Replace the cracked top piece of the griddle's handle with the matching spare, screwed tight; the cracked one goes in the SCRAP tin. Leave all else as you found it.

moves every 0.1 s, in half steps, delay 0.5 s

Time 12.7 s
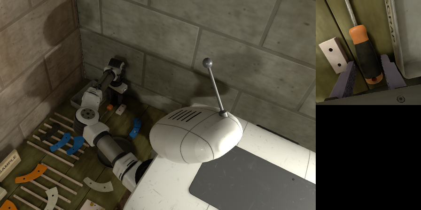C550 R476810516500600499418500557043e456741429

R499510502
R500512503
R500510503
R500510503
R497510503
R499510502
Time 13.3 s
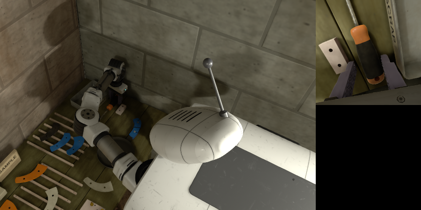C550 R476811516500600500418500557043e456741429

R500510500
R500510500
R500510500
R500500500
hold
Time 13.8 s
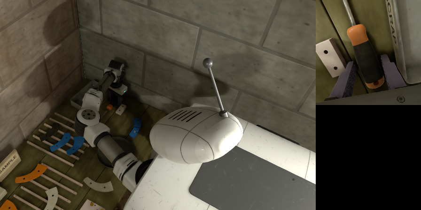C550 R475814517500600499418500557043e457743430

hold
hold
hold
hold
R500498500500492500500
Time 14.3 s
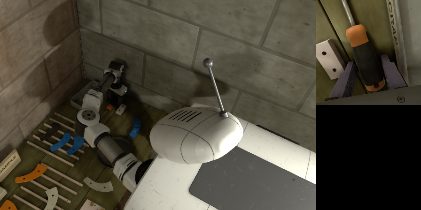C550 R475815517500600499418500557043e457744430

R500498500502484501497
R500498500502488501496
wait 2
R500500500498500499497
hold
R502500501500500500497
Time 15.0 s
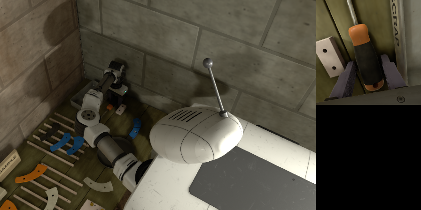C550 R475814517499600500414499551043e457744430

hold
R500500500500500500497
hold
R500498500
R500482500
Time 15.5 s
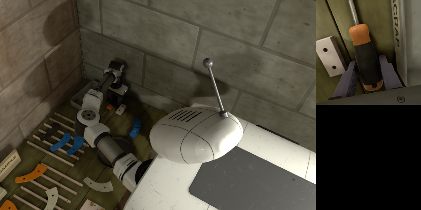C550 R475814517500600499414500550033e457744430

R500462500501498498500
R497446500505492497500
R496442502511482496500e484466479
R492448504519468492500
R488456506526456490500
R484462507533446491500
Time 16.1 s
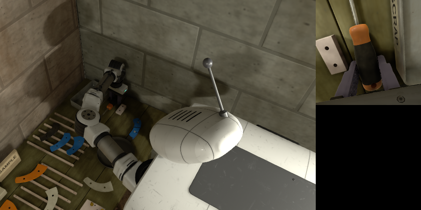C550 R476812517500600500413500550032e457743430

R481462508538442495500e460476442
R478462508538442498500e469466446
R477462507538442500500
R475462505539442506500
R473460504538440510500
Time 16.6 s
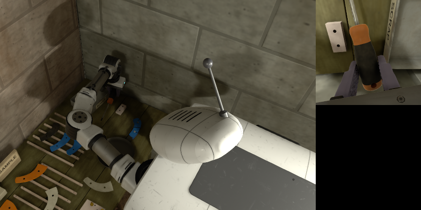C550 R473798518504599517403499524032e451737423

R472458503537440512500
R470458502536440516500e516464508
R472458500532440521500e527464524
R473458496529442524500e532478539
R474462494525444526500e529510547
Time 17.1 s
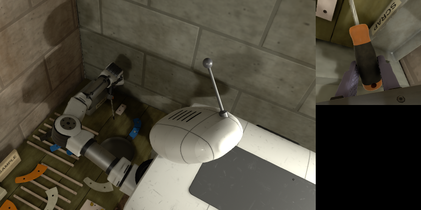C550 R467788520484586548405499470032e443729410

R478470492521450525500e529520550
R489492491513462519500
R499508492508476512500
R504522493503488505500
R507524495
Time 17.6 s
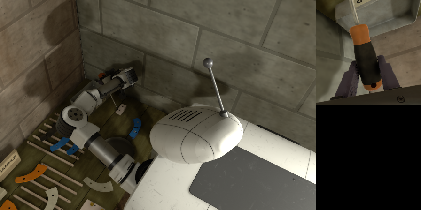C550 R459777519442564550434499425032e448721413

R507516495
R511506496498500499500
R516498493493500489500
R522496489487500474500e493494489
R528494484479500460500e490496487
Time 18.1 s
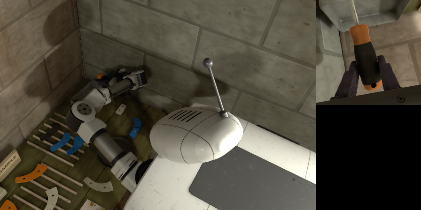C550 R458778517423552538455500411032e453725423

R536492481474500450500e489502488
R539494480472500446500e490504490
R539496480473500444500e495500493
R540496479473500447500
R540496479474500450500
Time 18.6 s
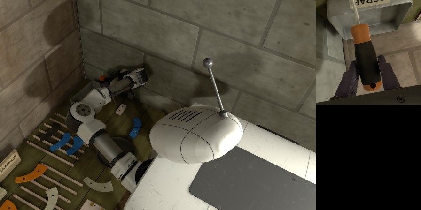C550 R462779515430563535455500411033e453726422

R539500480478500454500
R535502482480500461500
R531502484482500468497
R524502489486498476496e503510505
R513504493493500487508e502502504
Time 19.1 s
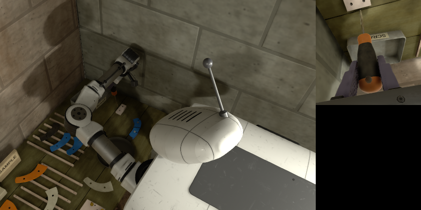C550 R472777510469594515455500411032e451727420

R504504498497500495500e500504500
R499506502
R496508502
R493512502
R492514504
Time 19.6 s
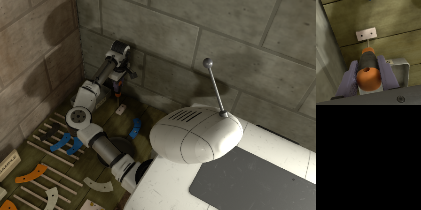C550 R480776506499600500455500411032e451733423

R492514504
hold
hold
R496498502502500504490
R496480502
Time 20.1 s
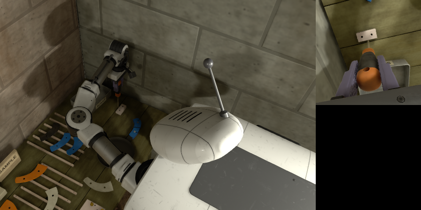C550 R479776506501600500455500411031e451733423

R497464500
R501458498500508500500
R508464494500546500500e503482497
R517472485499590502500e500472490
R531478471499610502500e495468483
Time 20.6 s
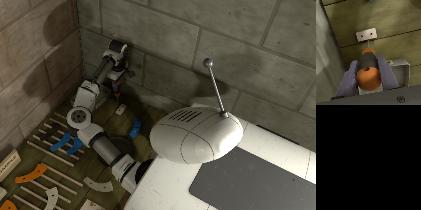C550 R479776507500600500455500411031e452733423

R544482459497614500500e490484481
R554490449497616500500e487498484
R560498446497616500500e490486481
R561500444498614499500e490488481
R559500447498614499500e490504490
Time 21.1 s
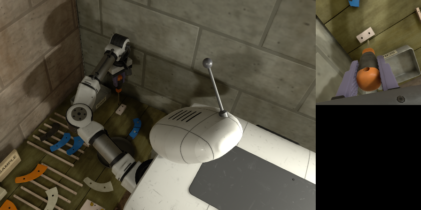C550 R481766505499600500421500439030e452728422

R551500454497614500500e495504496
R540500463497616500500e499490494
R526500477497616500500e498498496
R513500487497614500500e500500500
R504500495497614500500e502498501
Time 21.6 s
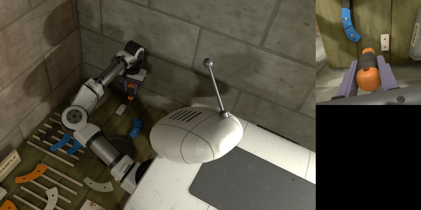C550 R496764491500600501408499540030e449724417

R500500500498614499500e499506502
R500500500498616499500e500496497
R500500500497616500500e501494498
R500498500499616502500e500506503
R500500500500614500500e498500499
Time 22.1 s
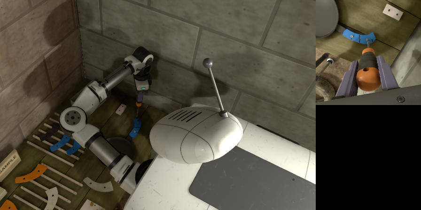C550 R504765483499600500491500600030e449724416

R500504500498614499500e498500499
R500506500497608500500
R500506500500568500500e499516504
R500502500500526500500
hold
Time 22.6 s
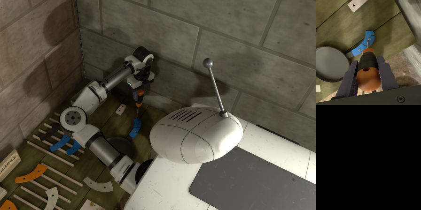C550 R504765483500600500583500556030e449725416

hold
R503508500
R504516498
R506518499
R506516499
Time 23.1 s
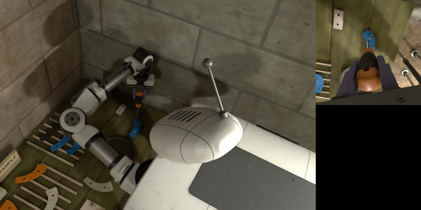C550 R504766483500600500600500497030e448726416

R504510498
hold
hold
hold
R499508502
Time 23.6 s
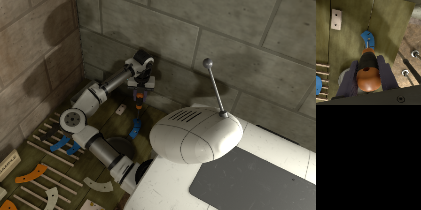C550 R505769483500600500600500497030e448728417

R499514502
R499514502
R500508500500496500500
R499506502502478501500e498492496
R499506502503456500500
R499506502503446500500
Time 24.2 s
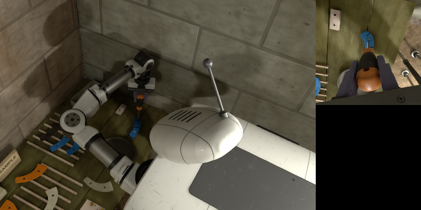C550 R505771483500600500600500497030e448729417

R499506502502444501500e501488496
R499506502502442501500
R499506502502442501500e499484492
R499506502503442500500
R499506502503442500500
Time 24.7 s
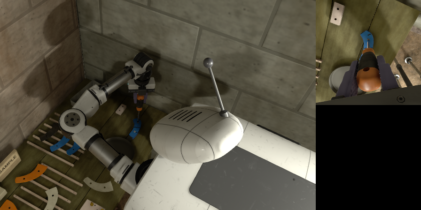C550 R505771483500600500598500519030e448728417

R499506502502442501500e501486496
R499506502502444501500
R499506502502444501500
R499504502502442501500e502484494
R499504502502442501500
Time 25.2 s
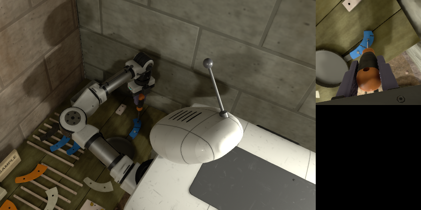C550 R505771483500600500576500565030e448725415

R500500500500516500500
hold
hold
hold
hold
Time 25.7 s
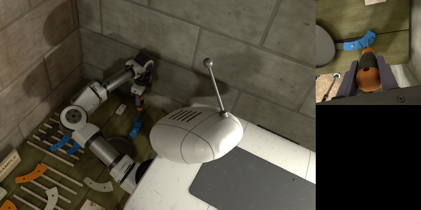C550 R505772483500600499533501594030e449721415

R500512500
R498522499
R498524499502490501500e495504496
R499524502500474500500e498498496
R499524502500448500500e501490496
R499524502500432500500e499492494
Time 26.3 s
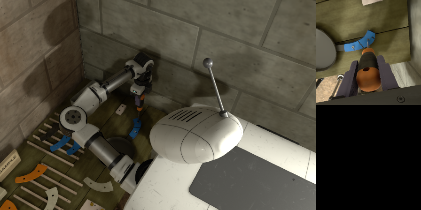C550 R505772483500600499545500589030e448723415

R497524500501450498500e498498496
hold
hold
hold
R499524502500454500500
